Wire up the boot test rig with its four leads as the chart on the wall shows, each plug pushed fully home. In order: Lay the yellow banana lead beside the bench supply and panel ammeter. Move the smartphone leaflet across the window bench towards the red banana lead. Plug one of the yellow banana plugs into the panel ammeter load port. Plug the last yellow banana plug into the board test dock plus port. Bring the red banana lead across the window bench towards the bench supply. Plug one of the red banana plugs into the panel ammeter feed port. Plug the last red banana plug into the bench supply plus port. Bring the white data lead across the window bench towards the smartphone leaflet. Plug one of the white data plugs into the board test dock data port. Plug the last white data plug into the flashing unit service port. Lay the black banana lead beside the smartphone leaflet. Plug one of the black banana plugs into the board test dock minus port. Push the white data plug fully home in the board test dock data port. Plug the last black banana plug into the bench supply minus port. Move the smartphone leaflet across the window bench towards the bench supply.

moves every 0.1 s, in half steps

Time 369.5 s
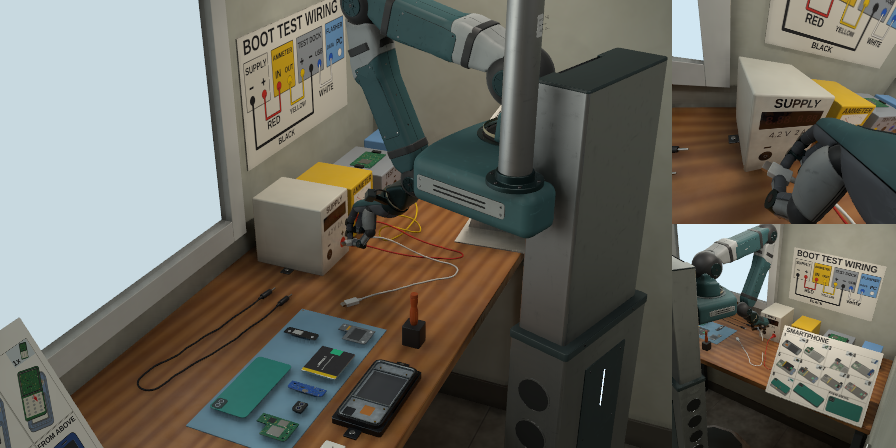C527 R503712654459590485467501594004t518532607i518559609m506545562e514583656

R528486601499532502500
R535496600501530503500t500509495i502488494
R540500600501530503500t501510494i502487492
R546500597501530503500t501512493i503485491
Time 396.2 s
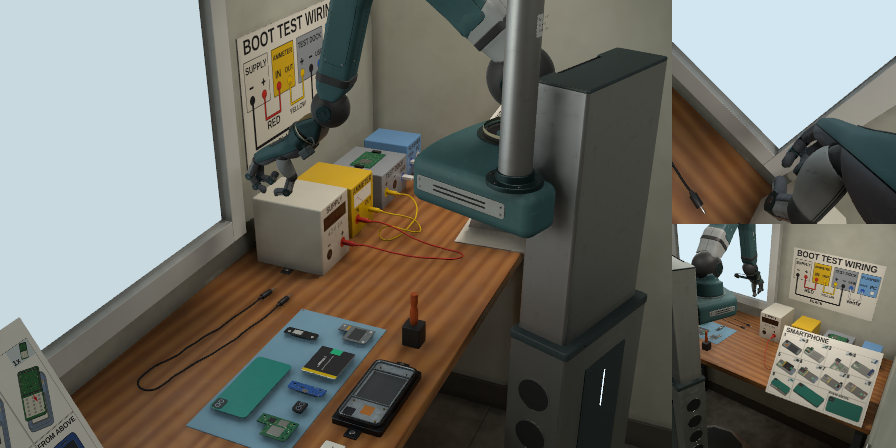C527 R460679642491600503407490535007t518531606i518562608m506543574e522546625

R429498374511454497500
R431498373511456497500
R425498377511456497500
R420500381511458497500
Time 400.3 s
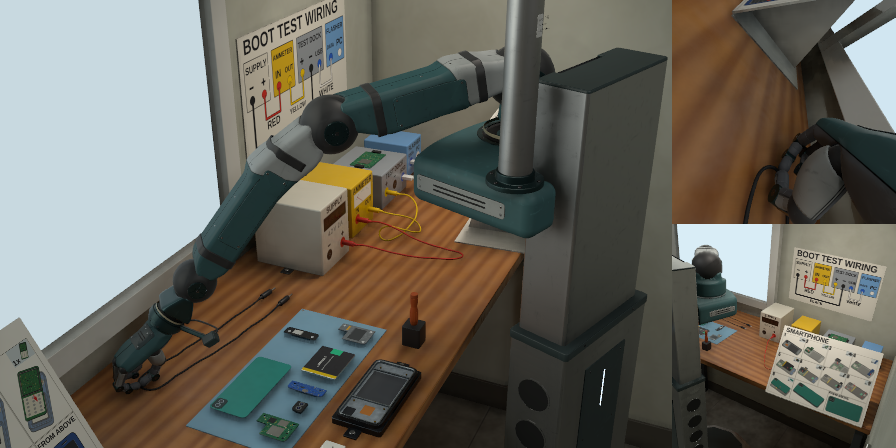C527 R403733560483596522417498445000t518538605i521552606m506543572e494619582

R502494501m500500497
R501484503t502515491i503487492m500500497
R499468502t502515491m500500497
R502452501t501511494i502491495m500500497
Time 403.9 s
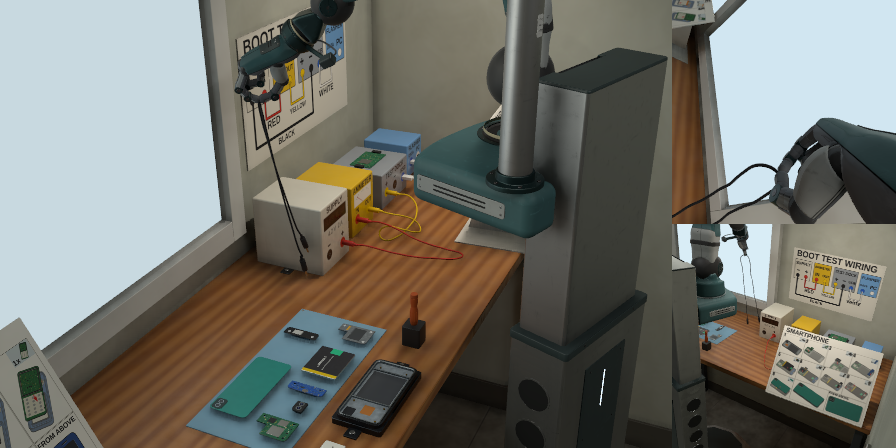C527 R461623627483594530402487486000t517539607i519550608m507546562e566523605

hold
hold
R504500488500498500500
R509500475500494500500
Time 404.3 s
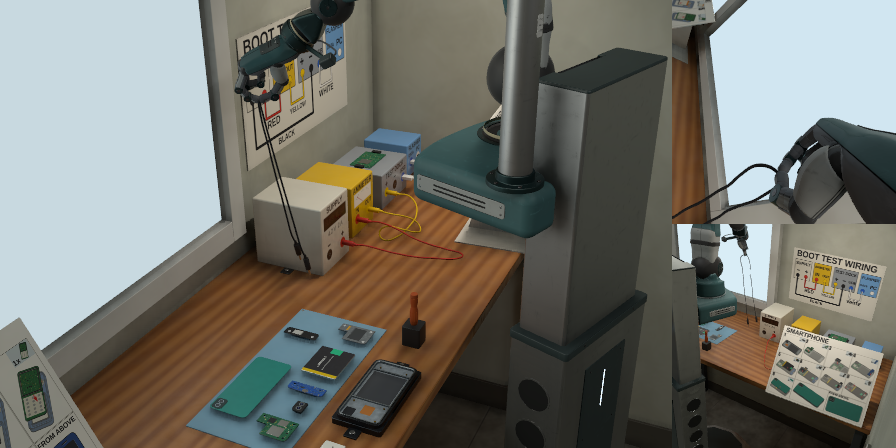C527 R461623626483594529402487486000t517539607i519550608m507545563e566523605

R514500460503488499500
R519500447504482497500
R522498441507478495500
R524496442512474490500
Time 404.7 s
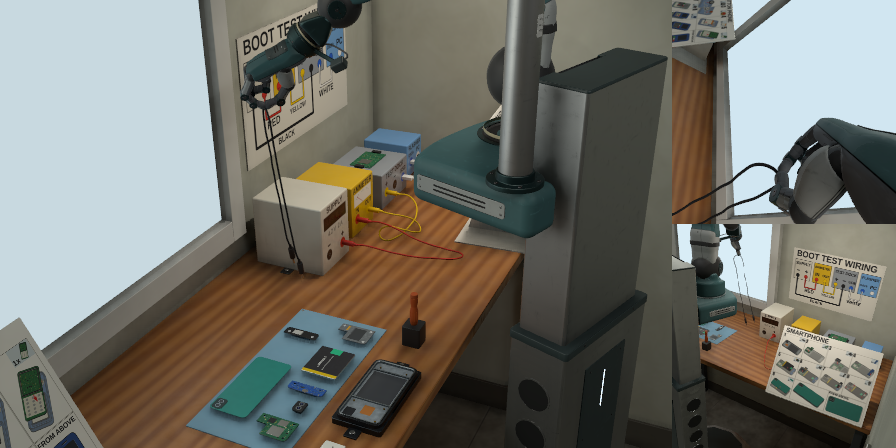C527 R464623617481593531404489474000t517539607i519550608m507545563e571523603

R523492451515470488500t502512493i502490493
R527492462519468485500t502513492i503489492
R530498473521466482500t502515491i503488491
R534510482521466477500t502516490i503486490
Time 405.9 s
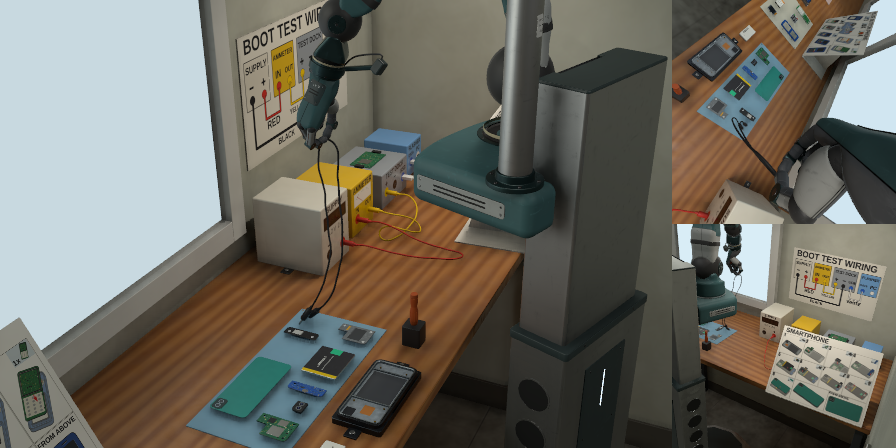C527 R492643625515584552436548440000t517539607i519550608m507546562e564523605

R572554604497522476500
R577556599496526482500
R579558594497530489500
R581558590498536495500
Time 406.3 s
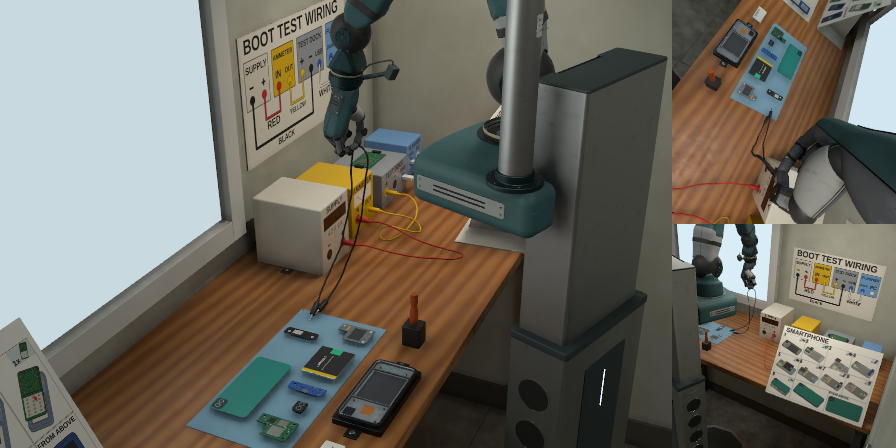C527 R508654644535582545434556450000t517539607i519550608m507546563e556526613

R583558587499538497500
R582558584499540497500
R579558582500538500500
R577560581502538501500
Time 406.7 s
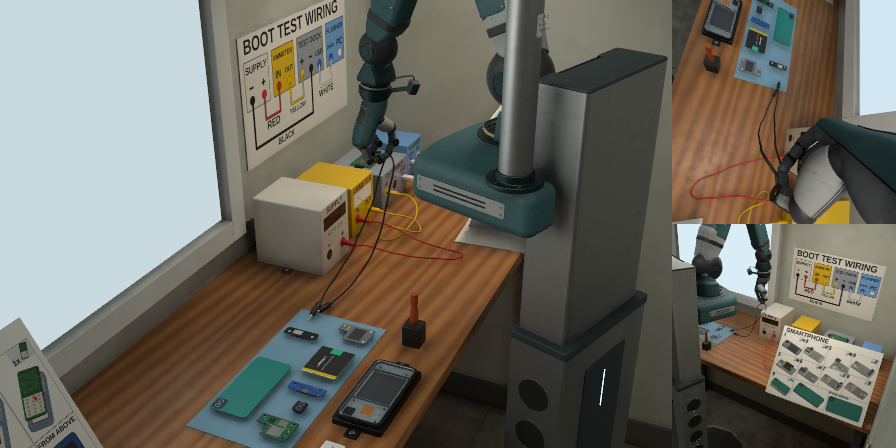C527 R524667659547582533424557468000t517539607i519550608m507546563e551530626

R576564579504538502500
R577572577504538502500
R575580576505536503500
R573588572509534505500
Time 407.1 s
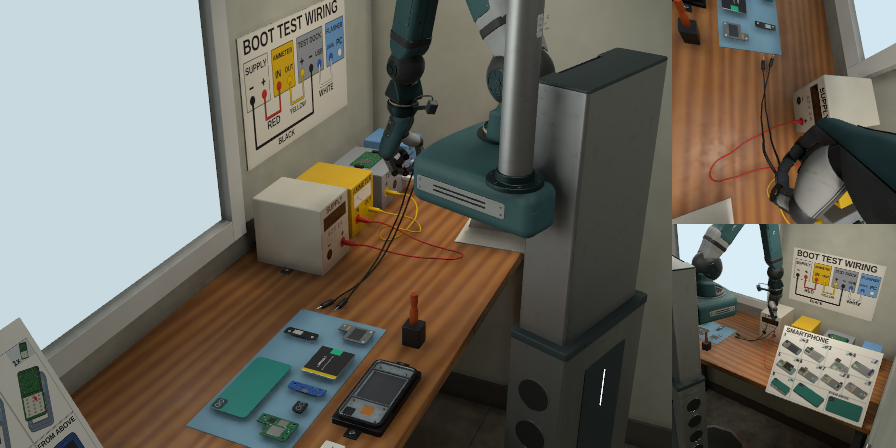C527 R539681674554582521418556489000t517539608i519550608m507546563e550538645

R566590564511530506500
R559592556511526506500
R551592549513520505500i504484488
R545594544515518506500
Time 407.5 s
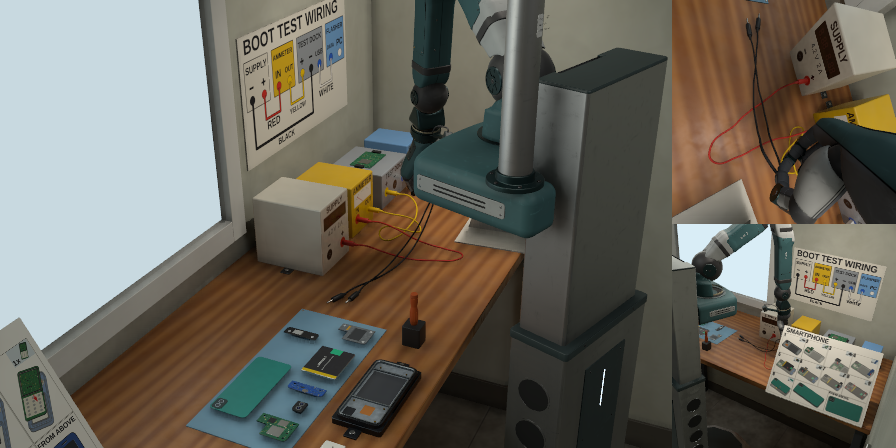C527 R551700685555582516416554508000t517539608i519550608m507546563e552554664

R538598536519514508500
R532598530520512506500
R525586525520510506500
R519564519518508505500
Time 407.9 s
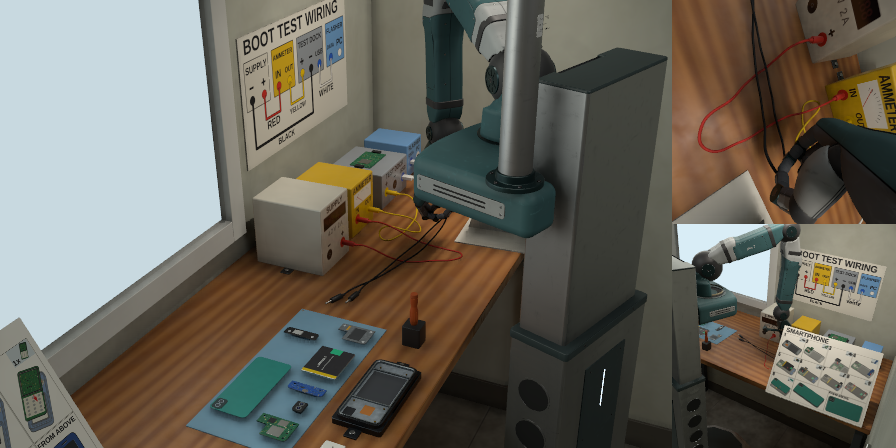C527 R557718691553582519416550520000t517539608i519550608m507546563e555573677

R511536513513506505500
R507512508510504503500
Rt503515490i503487491
R498500499502498501500t502511493i502491494m500500499
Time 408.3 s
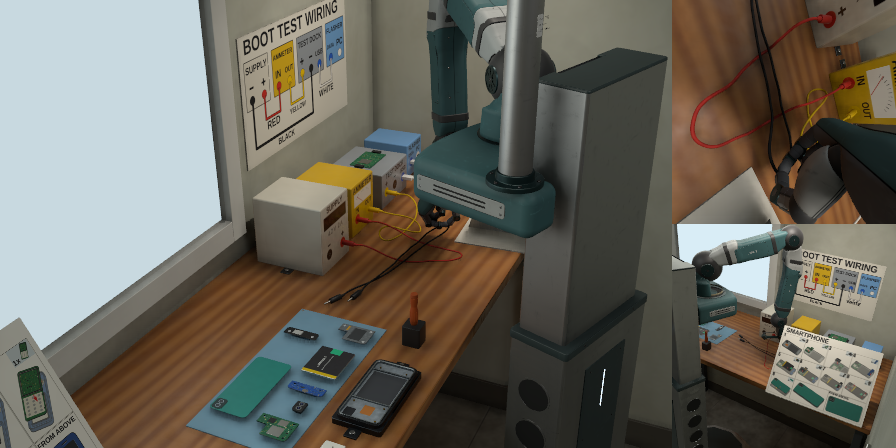C527 R560724693552582524415546528000t517539608i519550608m507546563e556578680

Rt502510494i502492495
R498500499
hold
Rm500500501
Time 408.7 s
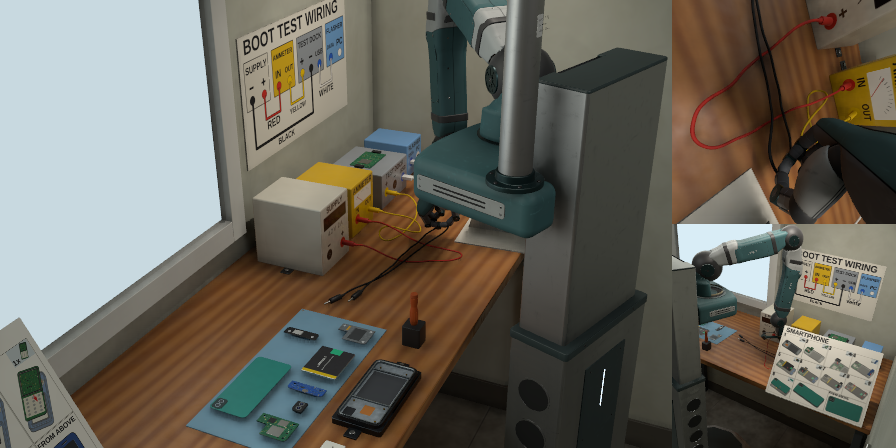C527 R559724693552582525415546527000t517539608i519550608m507546562e556578680

hold
R500500500500500500500t502509494i502493495m500499501
Rt501503496i500500497m500499504
Rt501496499i499508499m500498506
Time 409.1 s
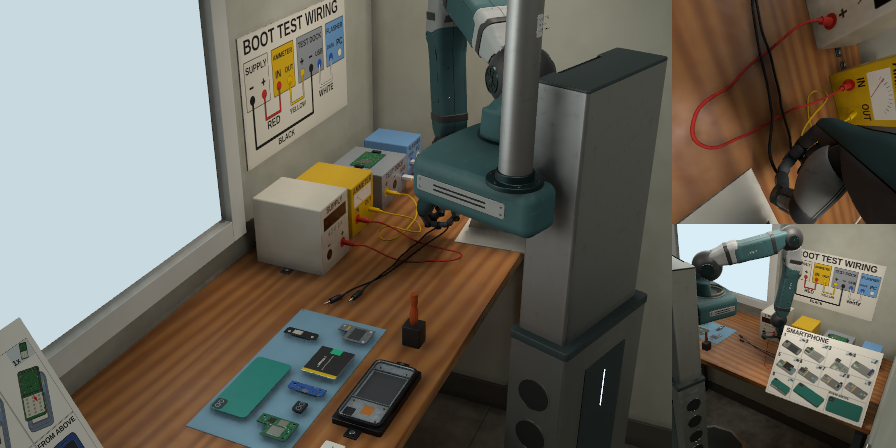C527 R559724693552582525415546527000t517539608i519551608m507545564e556578680

Rt501493499i499512500m500499507
Rt501492500i499511501
Rt500495500i499506501
Rm499500504
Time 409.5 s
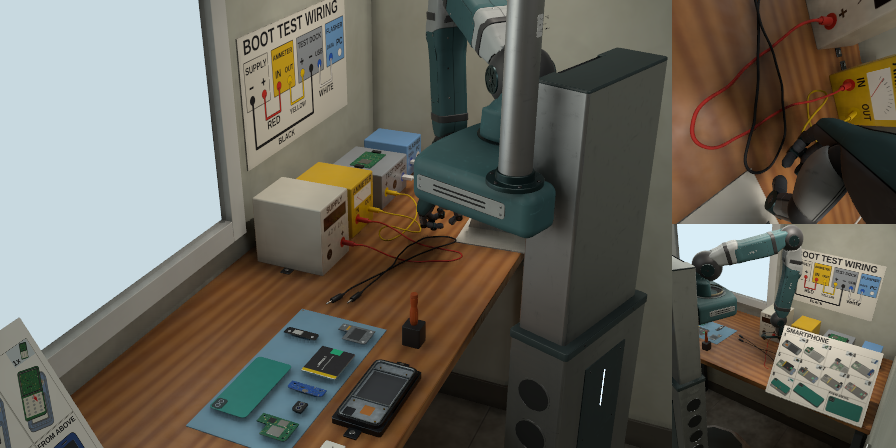C527 R559724693552582525415546527006t518532606i518563608m507544570e556578680

hold
R500488500t500499500i500501500
R500464500
R500440500t500497500i500502500m500500501
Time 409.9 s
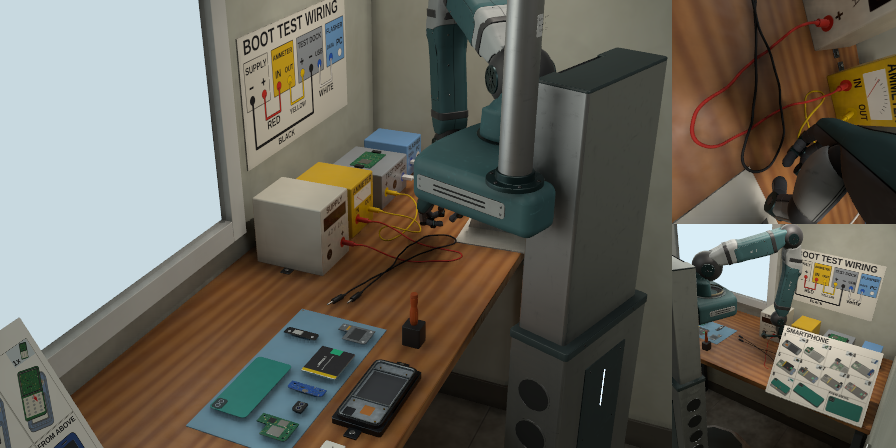C527 R559721693552582525415546527008t518531606i518564608m506543574e556575679

R501426498
R503436499
R502464501
hold
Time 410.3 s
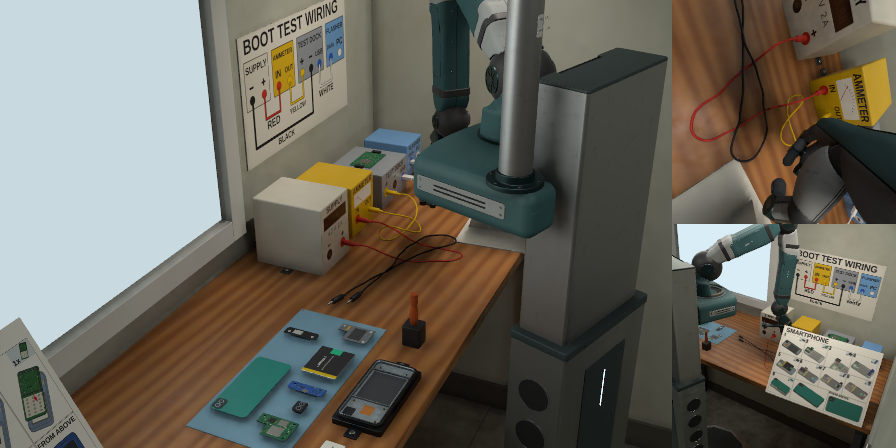C527 R559709693552582525415546527011t518528606i518565608m506543574e558563673

hold
hold
hold
R482502479501510507500
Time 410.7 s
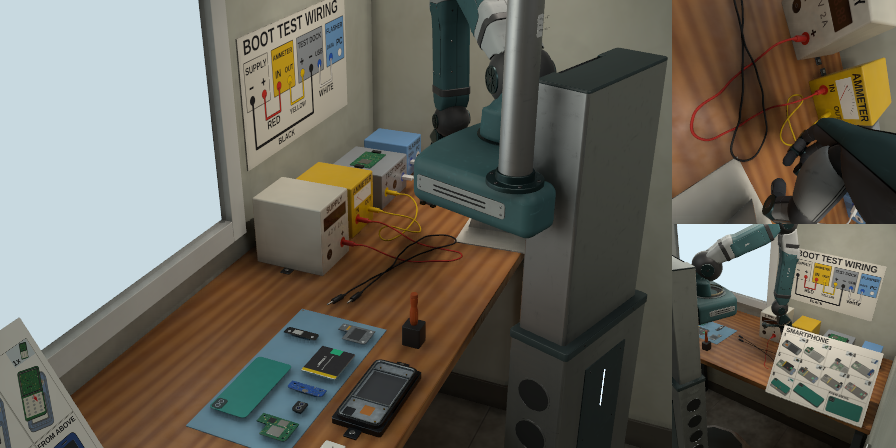C527 R559709693552582525415545527011t518528606i518565608m506543574e558563673

R462502457501518514500
R441502437500526521500
R426502427498532526500
R413502425491534529500
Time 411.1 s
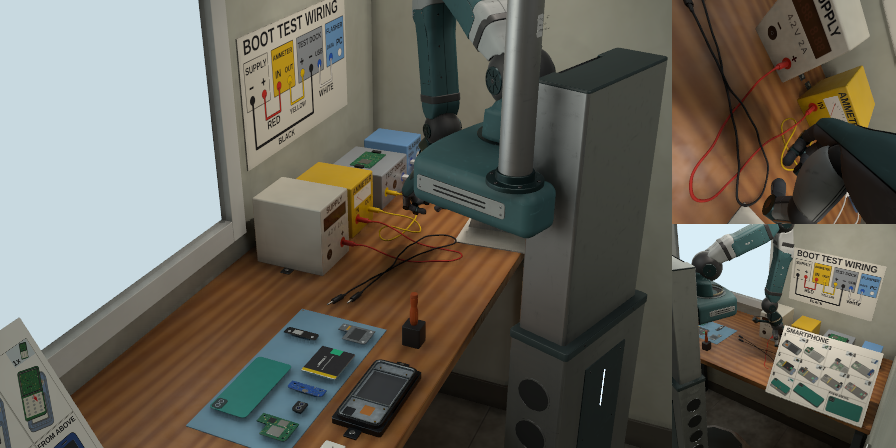C527 R546710679542590515416532544011t518528606i518565608m506543574e549564670

R406502425485534528500
R402500424482532525500
R402500419481530524500
R404500416482526525500
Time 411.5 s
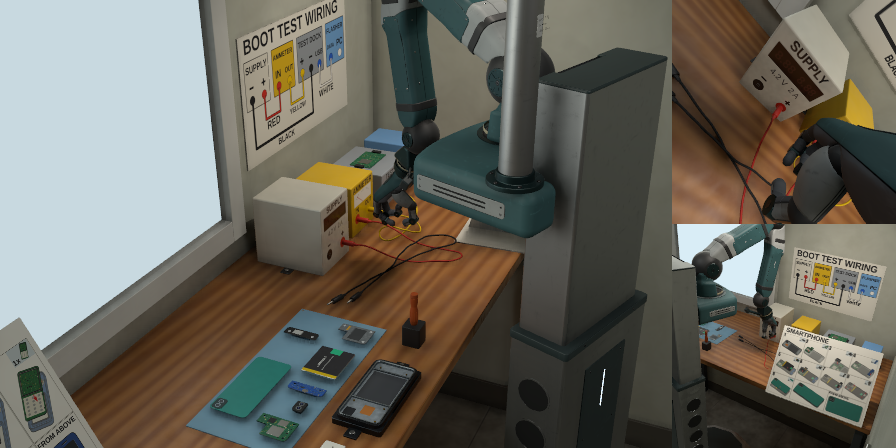C527 R527710664527596496423524559011t518528606i518565608m506543574e533564662

R409502411485524524500
R422506404486520527500
R436514398489518530500
R461526398492516537500
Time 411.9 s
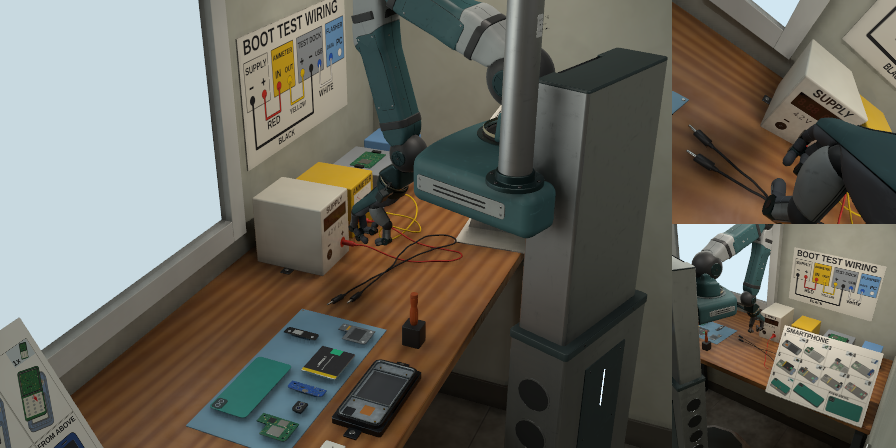C527 R514711647510598486427517567011t518528606i518565608m506543574e517568650

R486534407497514539500
R503536422498510538500
R508530441499506531500
R507518465499502520500
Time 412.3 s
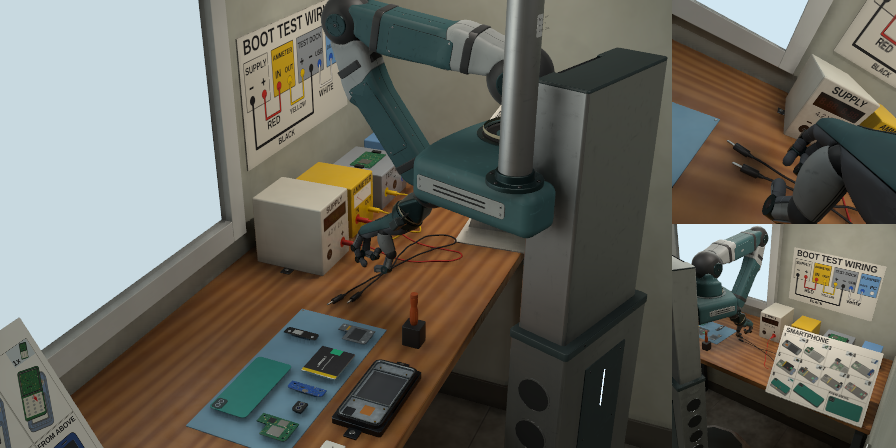C527 R512718631483597484431499572011t518528606i518565608m506543574e504590644

hold
R499502497
hold
R500500500500500500500
hold
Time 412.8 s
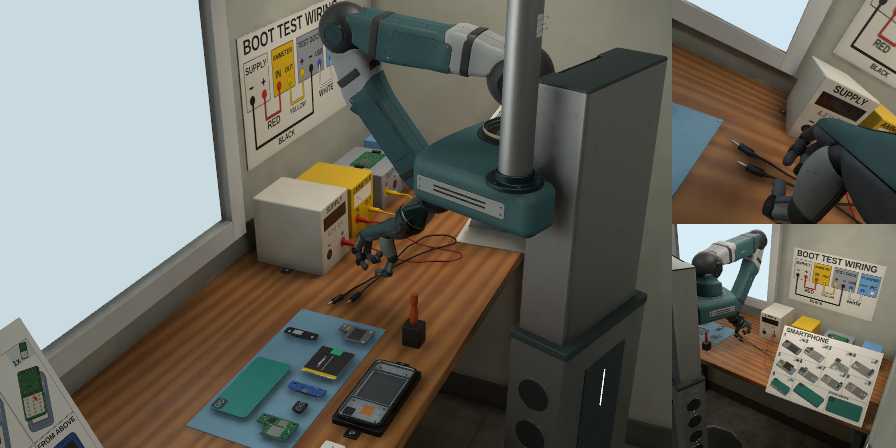C527 R512719630481597484431498572011t518528606i518565608m506543574e502594643

R494508499500498500500
R480526496500494500500
R469538495500492500500
R467544494500492500500
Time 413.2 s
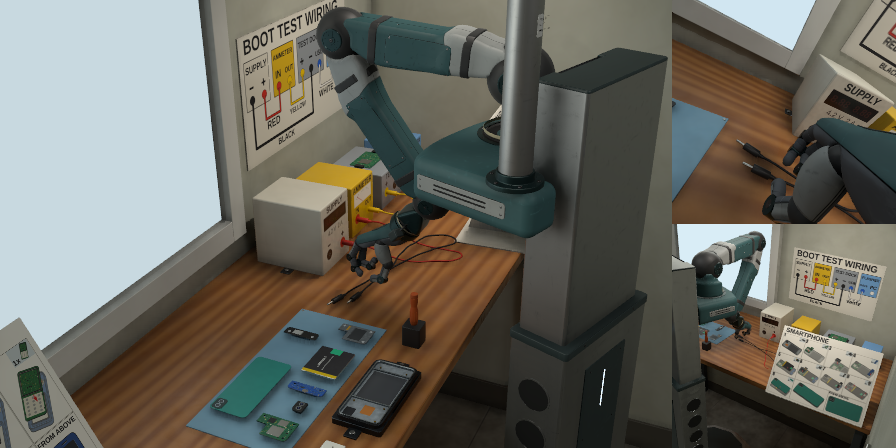C527 R508723629482597484428498570011t518528606i518565608m506543574e501597641

R475542496500494500500
R485538499
R492532498
R498528499
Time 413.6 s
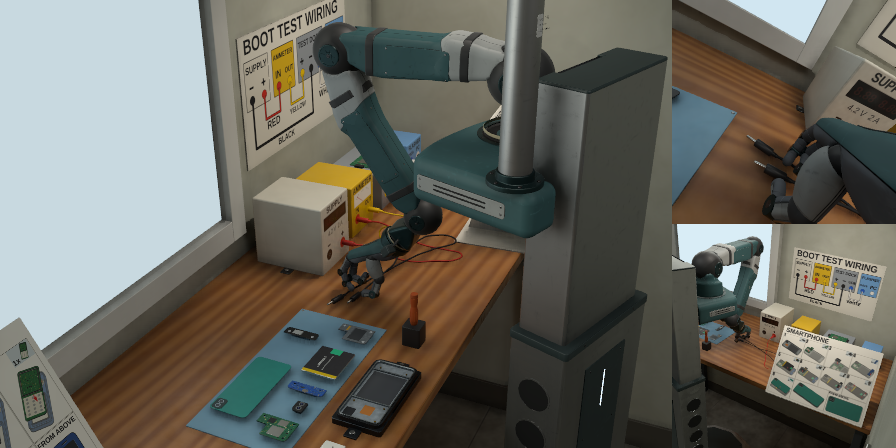C527 R505731629482597483426498568011t518528606i518565608m506543574e499604639

R500520500t500505500i500495500
hold
hold
R501506498500500500500i501495500
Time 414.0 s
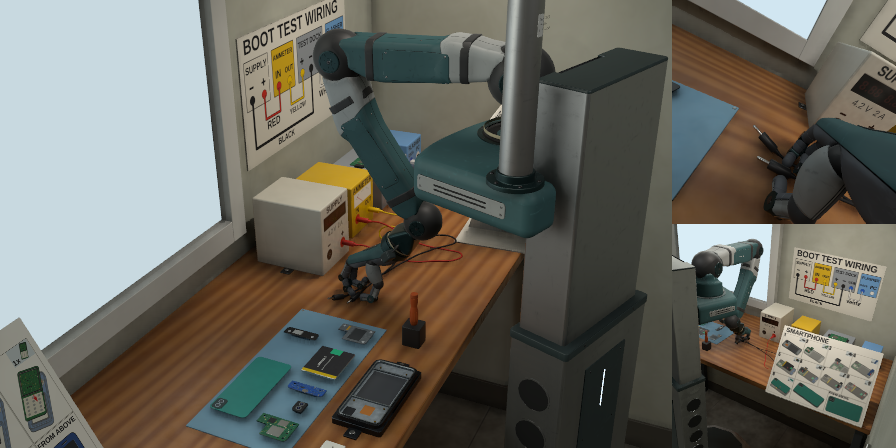C527 R504733629482597483427498568005t518532606i518562608m506543574e499606639

Ri501495500
R500504500t500498501i501495500
R500504500t499496501i500495500
Ri500495500
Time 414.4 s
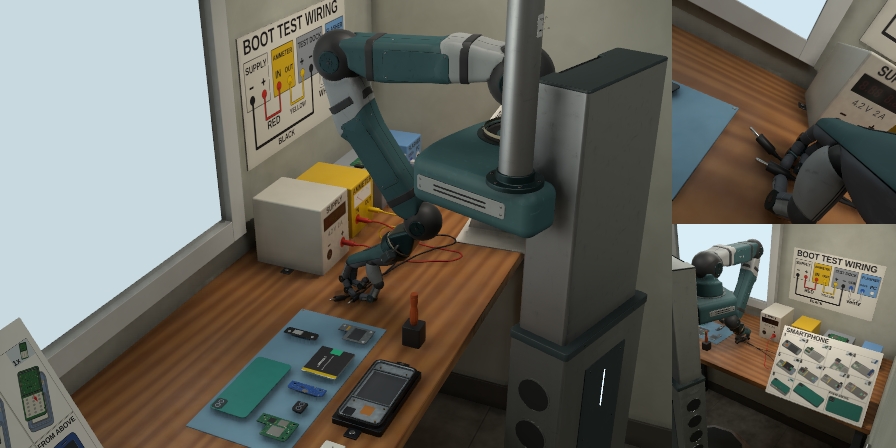C527 R504733629482597483427498568003t518532606i519558608m506543574e499606639

Ri500495500
Rt500498501i501495500
Rt500501500i500498499
Rt500503499i500497498m500500497
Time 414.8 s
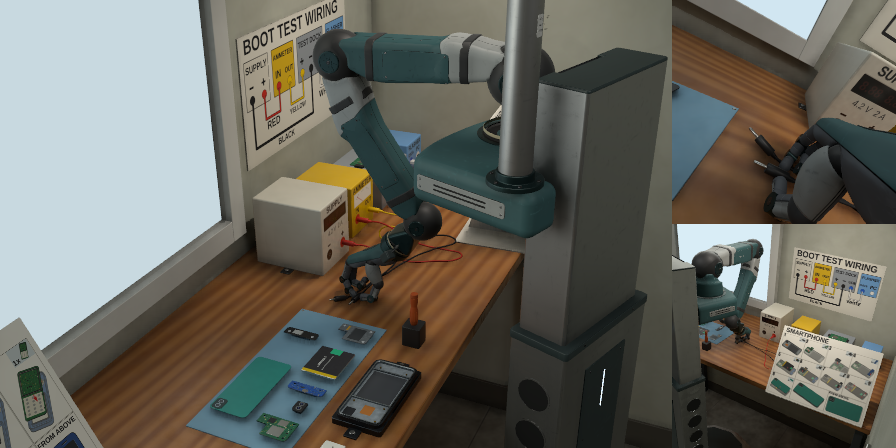C527 R504733629482597483426498568003t518531606i519555608m506543574e499606639

R503504499495508504500
R503504499486522513500m500500497
R503504499479532523500t500502500m500500497
R503506499479536527500m500500497
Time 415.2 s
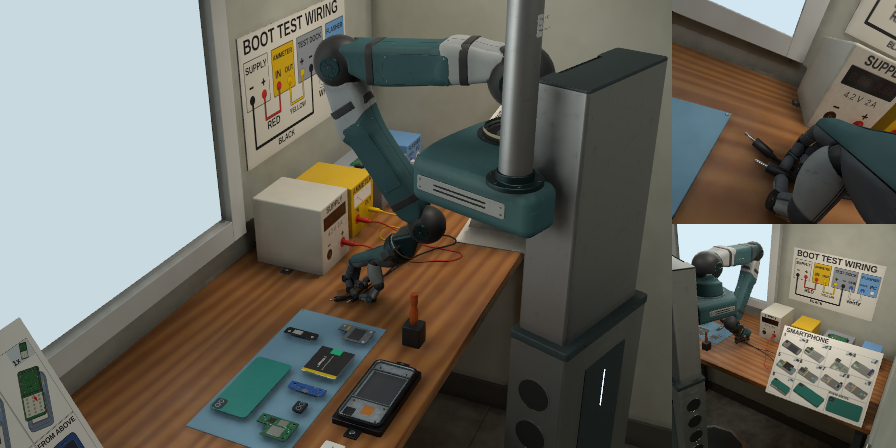C527 R504733628471593479436498577001t518533605i519555608m506543571e499610639

R503506499479534532500m500500497
R503506499478532534500
R503506499479530536500i501496499m500501498
R502506501480528537500
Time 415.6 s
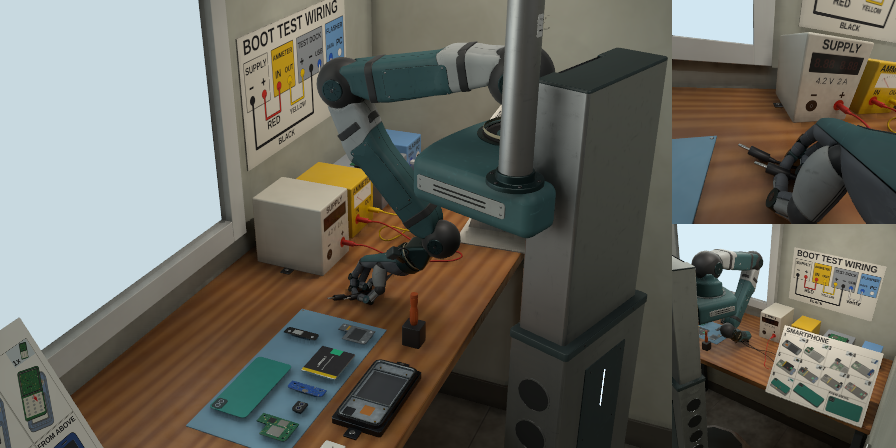C527 R503733628446580475455498589001t518534606i519556608m506544567e500621639

R502506501483524541500
R502508501484522543500
R503506499486516535500
R503506499492508519500
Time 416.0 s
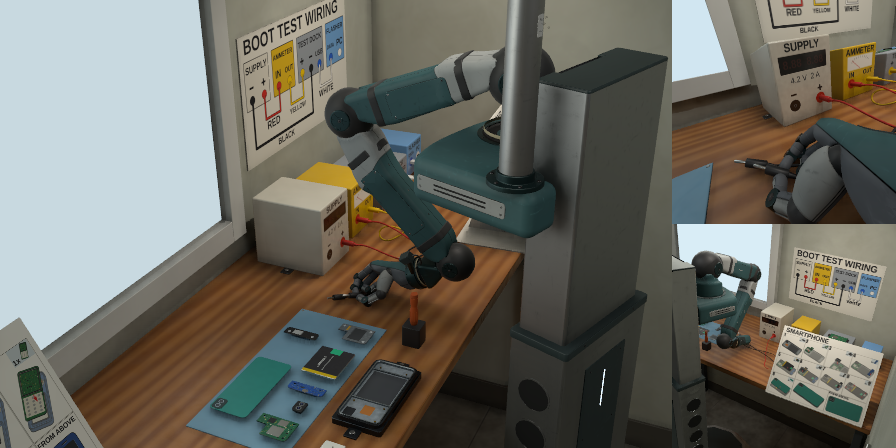C527 R503732628423560477469497595001t518534606i519556608m506545567e504635638

R503506499496504507500
hold
hold
hold
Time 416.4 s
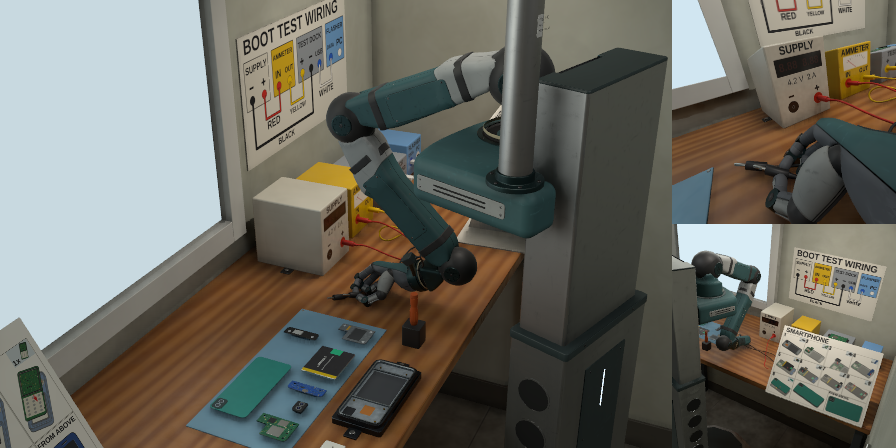C527 R503732628421558477470497595001t518534606i519555608m506544567e504636638

R502482501
R503458506497504501500t500506497i501492496
R506438523498510499500t501512494i502486492
R513430541499516497500m500500498
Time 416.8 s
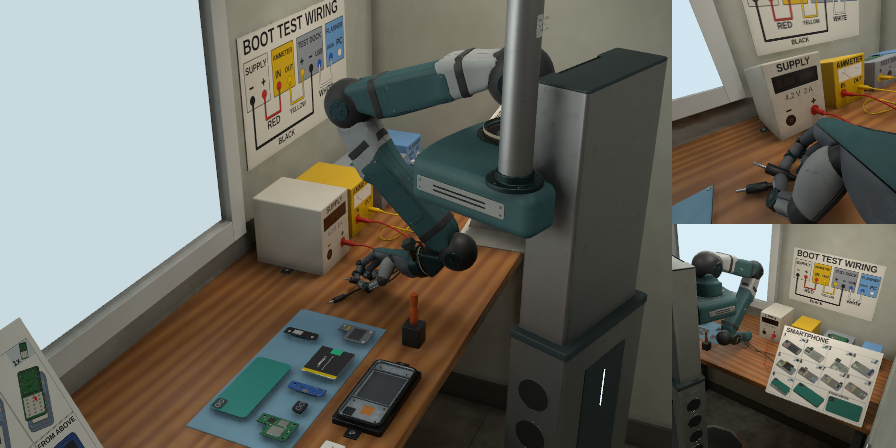C527 R503725630421558479473498596001t518534606i519555608m506544567e503630641

R517428559500520496500t501510495i502489493m500500497
R519436571501524494500t501512494i502488492
R521452584501528494500t501513493i502486491
R520468594499528493500i503487492m500501499
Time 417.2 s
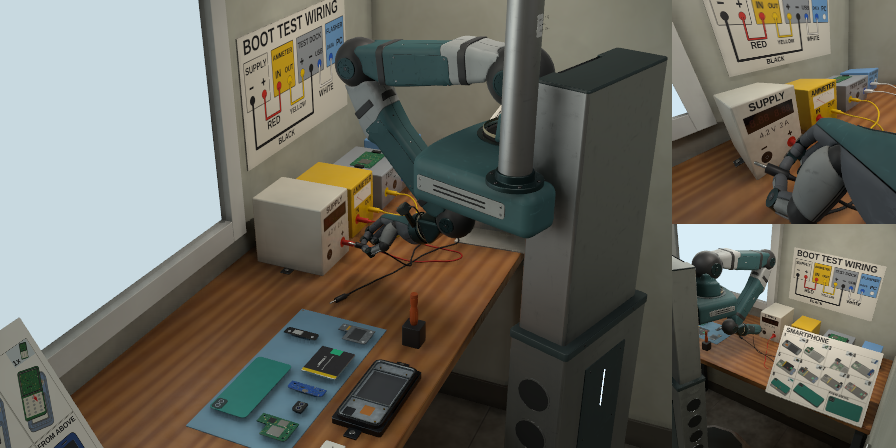C527 R507712645422562492489498599000t518534606i519554608m506544564e509614655

R522482600500528491500t501508496i502491495m500501498
R525492602500528491500t500507496i501492495
R533498601498528490500t501509495i502490494
R538500599498526490500t500511494i502488493
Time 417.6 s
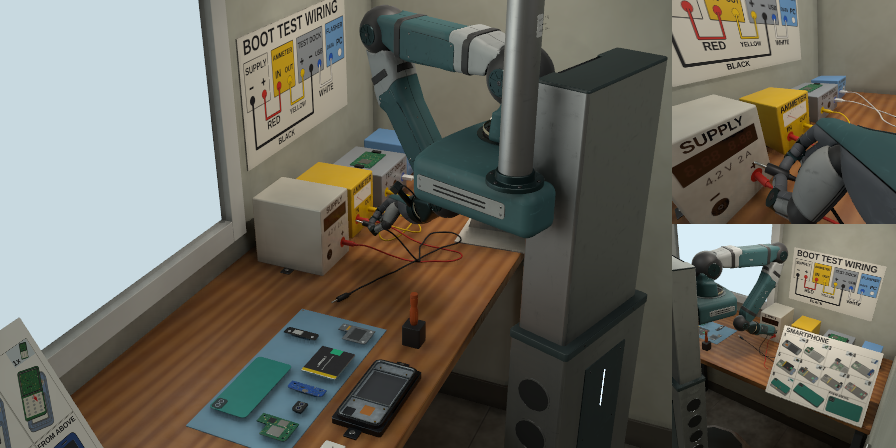C527 R513710668426567508511500599001t518534606i519555608m506545562e522602668

R543498599498526490500t501512493i503487491m500500501
R545498599497524492500t501514492i503485490
R545498599497522492500t501515491i503484489
R543498599497520492500t501516491
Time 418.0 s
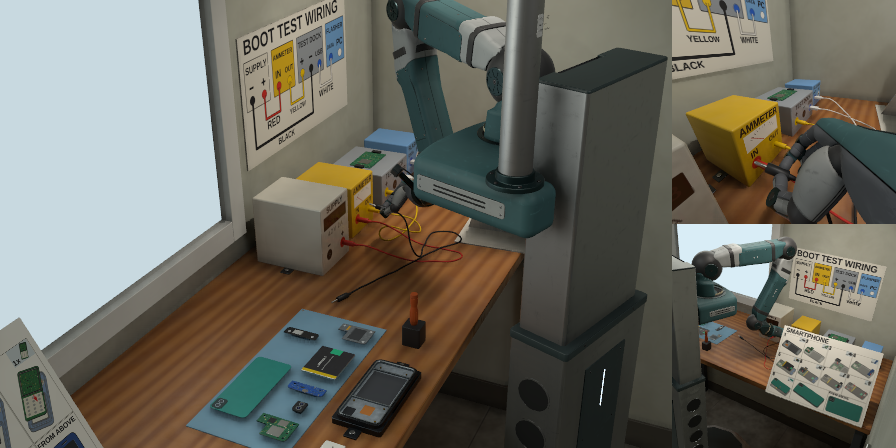C527 R522710688432571519527500596001t518534606i519554608m506545563e536593676

R537498601496518491500
R532498603496514491500
R534498604496512491500
R536498603496512491500
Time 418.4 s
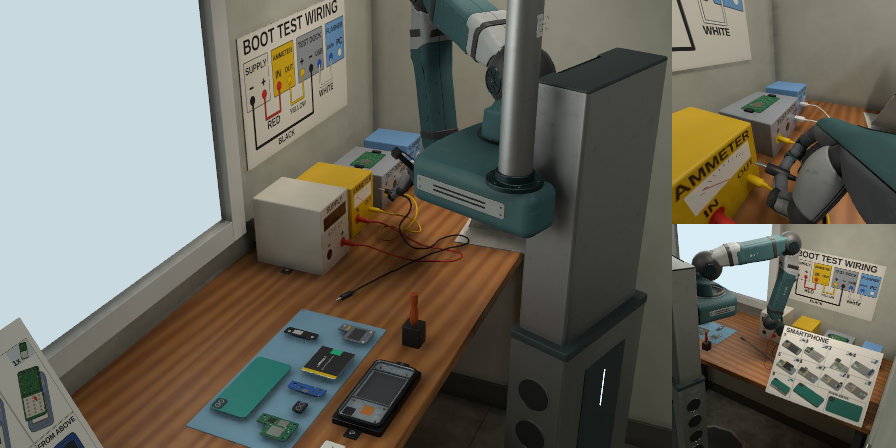C527 R527710707438575523536501593001t518534606i519554608m506545563e547585680

R542500601495512493500
R545502599495512493500
R547510595495512493500
R547522591495510493500
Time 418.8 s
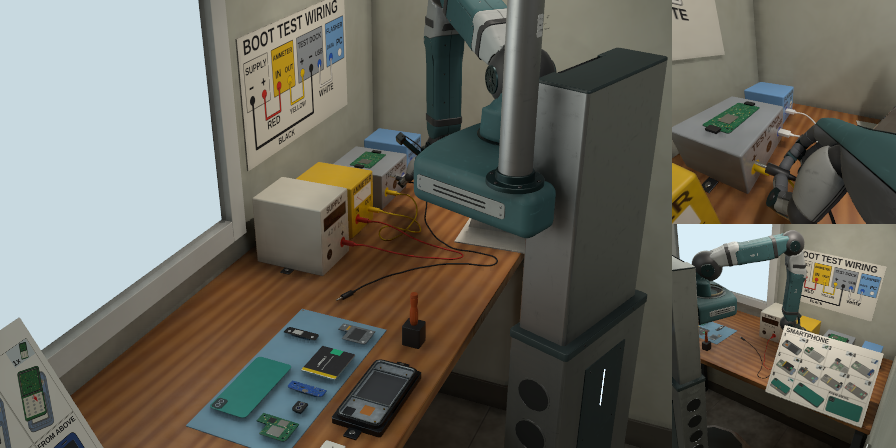C527 R535711727443579525543503590001t518534606i519554608m506545563e556583682

R542544583497508494500
R536558573496506495500
R527558555497504496500
R521548541499504497500
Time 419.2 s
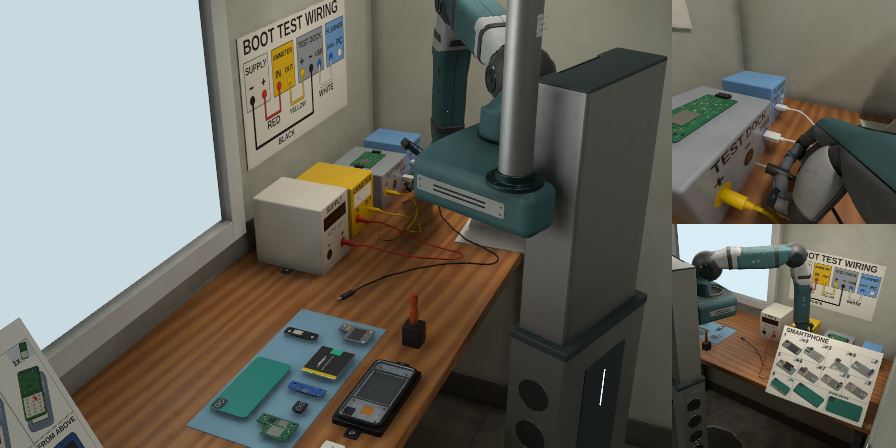C527 R542723743448581525548504588001t518534606i519554608m506545563e561593685

R514528521
hold
Rt501514492i503485490
Rt500510494i502489493m500500499
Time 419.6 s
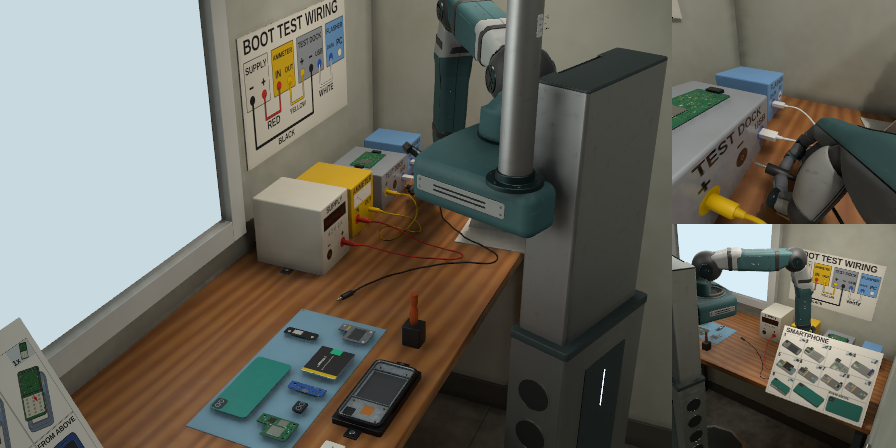C527 R543725744448582526549503587001t518534606i519554608m506545563e562597686

R499502502t500507496i502492495
R490508506504506509500
R484512509507512517500
R487508507506510514500m500500501
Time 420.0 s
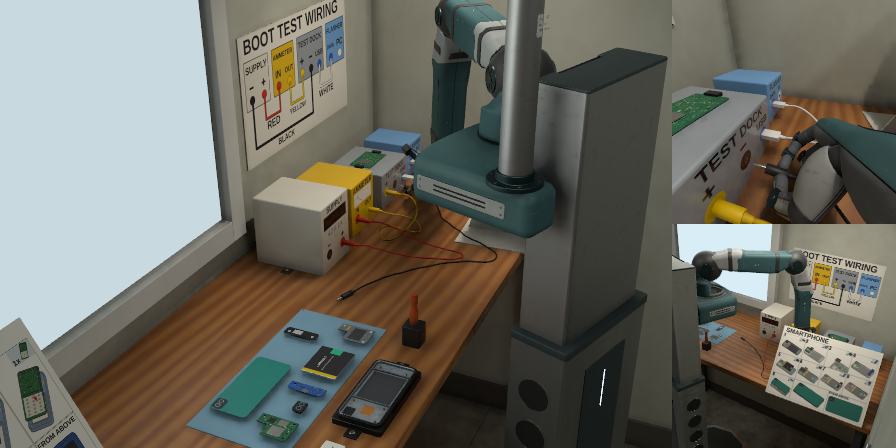C527 R541726746444577530552505585001t517534606i521555608m506545562e561600686

hold
R499498502
hold
hold
hold
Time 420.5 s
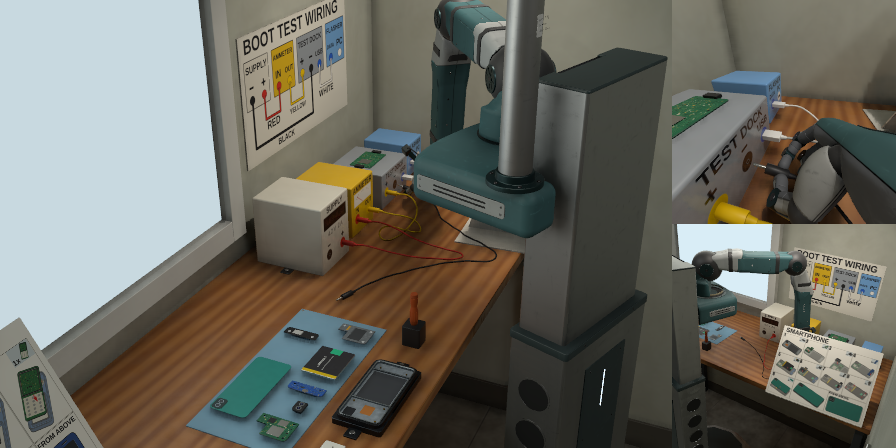C527 R541726746443576531553505585001t517534606i521555608m506545563e561601686

R500500500494506506500
R498502499489512512500
R498502499493510510500
hold
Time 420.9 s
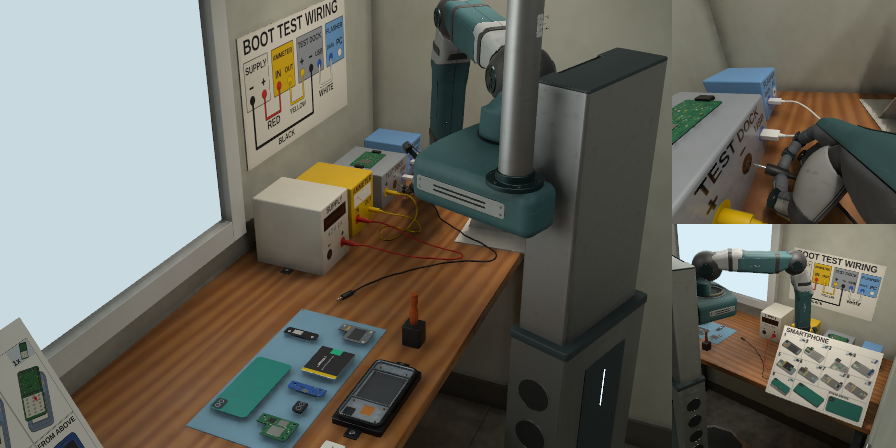C527 R541727746440574531557512581001t517534606i521555608m506545563e561601686

hold
hold
R497500501490502502500
R494500503481504501500
R492498503486502501500t502508496i500490495
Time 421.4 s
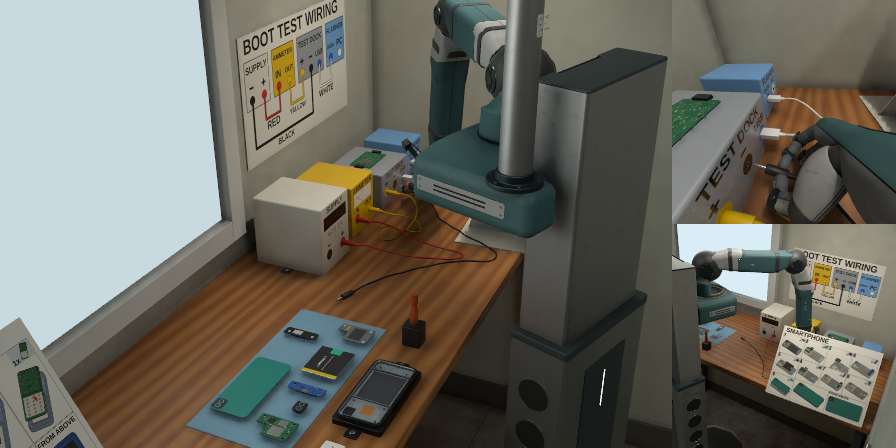C527 R540727746440575527558517580001t517534606i521555608m506545563e561599686

R495500502t502507496i500491495
R494500503i499491495
R494500503
R494500503
